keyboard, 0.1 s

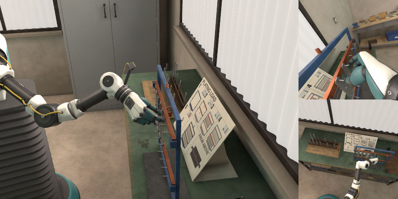R 23 589 917, 83 56 7, 9 -1 -100, 16, tips 15 25 124, 15 69 125, 6 43 71, -10 40 63, -22 41 56. Base. Camera 1681, -2 49 87, 100 3 0

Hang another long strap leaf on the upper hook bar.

> a12 r1 s1 ring 0 0 1
